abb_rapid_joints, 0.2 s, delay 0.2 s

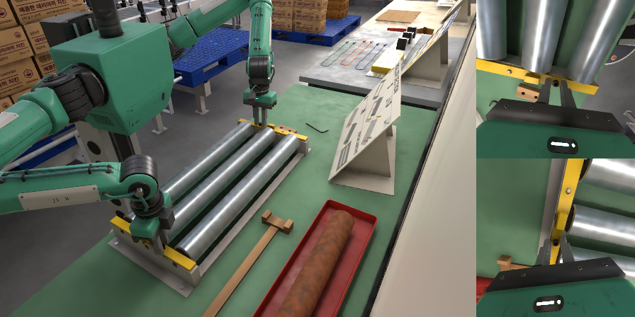R joints 99 80 -104 118 89 -84 25, 464 -433 924, 0 0 -100, -21 98 0, 20. L joints -59 144 48 121 102 -59 -23, 482 174 924, 0 0 -100, -100 10 0, 20. Torso joints 602. Base. Camera 856 -779 1517, -36 72 -59, 91 41 -6
T_ROB_R: MoveAbsJ [99.1,80.3,-104.4,117.8,88.9,-84.3,25.2], vmax, fine, tool0;
T_ROB_R: g_MoveTo 20.5;
T_ROB_L: MoveAbsJ [-58.8,144.2,47.5,120.8,101.8,-58.6,-23.4], vmax, fine, tool0;
T_ROB_L: g_MoveTo 19.7;
Set_torso [601.6];
Set_base [0.0,0.0,0.0];

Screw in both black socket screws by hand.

T_ROB_R: MoveAbsJ [98.4,80.1,-103.7,118.0,88.4,-84.5,-30.6], vmax, fine, tool0;
T_ROB_L: MoveAbsJ [-57.2,145.8,45.1,120.6,103.2,-56.5,32.2], vmax, fine, tool0;
Set_torso [602.6];
Set_base [-0.2,0.0,0.0];
